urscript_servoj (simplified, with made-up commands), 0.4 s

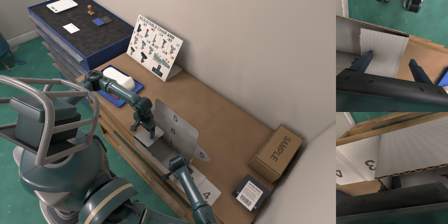R joints 75 62 -98 125 -128 69 -110, 416 -235 836, 35 1 -94, -2 100 0, 2. L joints 80 22 -83 106 -98 96 -96, 397 31 919, 0 0 -100, -2 100 0, 93. Torso joints 376. Base. Camera 43 -411 1845, 46 38 -80, 70 -71 5
right: servoj([1.3005, 1.0793, -1.7057, 2.1770, -2.2352, 1.2056, -1.9140])
right: rq_move(249)
left: servoj([1.3938, 0.3781, -1.4513, 1.8435, -1.7175, 1.6679, -1.6751])
left: rq_move(40)
set_torso([0.376])
set_base([0.000, 0.000, 0.0000])

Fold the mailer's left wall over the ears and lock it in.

right: servoj([1.2950, 1.0788, -1.7099, 2.1769, -2.2448, 1.2023, -1.9089])
right: rq_move(255)
left: servoj([1.3295, 0.3899, -1.5041, 1.8278, -1.7914, 1.6032, -1.6964])
left: rq_move(106)
set_base([0.000, 0.000, -0.0001])
